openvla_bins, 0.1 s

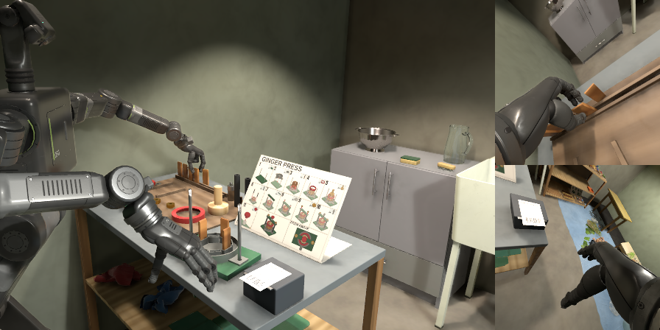R -131 227 800, -1 96 28, 100 2 -4, 96, tips 15 -12 123, 21 106 124, 4 106 125, -13 107 122, -28 104 102. L -238 24 1867, -1 96 28, -74 18 -64, 22, tips 15 -28 124, 23 -65 125, 6 -65 125, -10 -41 66, -21 -39 60. Base. Camera 1434, 1 -96 -28

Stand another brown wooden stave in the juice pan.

128 128 128 128 128 128 255 128 128 128 128 128 128 128 128 128 128 128 128 128 128 128 129 129 126 128 128 128 59 128 128 128 128 128 128 128 128 128 128 128 128 128 128 128 128 128 128
